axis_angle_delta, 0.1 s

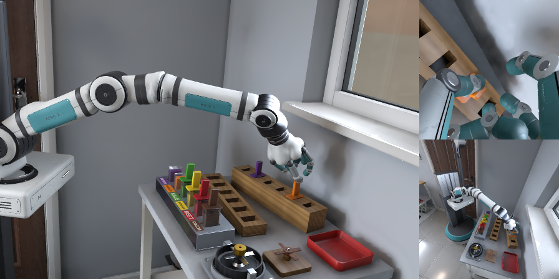R 901 59 145, 50 38 -78, 61 -80 0, 27, tips 0 -21 147, 43 -14 147, 13 18 147, -13 18 147, 20 7 93. Base. Camera 690 -1032 559, -5 95 -30, 99 7 8

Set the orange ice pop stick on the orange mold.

position: 0.0 0.0 -2.1; gripper: 2.7; thumb: 0.0 -0.1 0.0; index: 0.0 0.0 0.0; middle: 0.0 0.0 0.0; ring: 0.0 0.0 0.0; little: 0.0 0.0 0.1
base: 0.0 0.0 0.0
